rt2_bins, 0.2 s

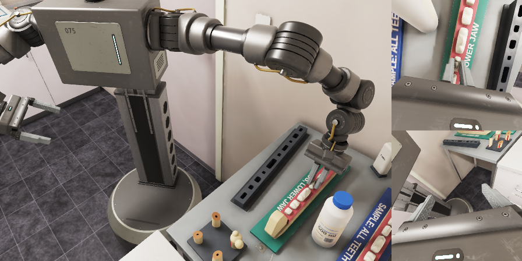R 353 -74 252, -31 79 -52, 95 28 -15, 110. L 295 709 71, 29 -20 -94, -58 -81 -1, 13. Base. Camera 874 498 764, -72 -18 -66, -20 98 -5

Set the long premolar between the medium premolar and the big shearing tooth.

0 128 128 128 128 128 128 0 127 128 135 128 128 128 189 128 128 128
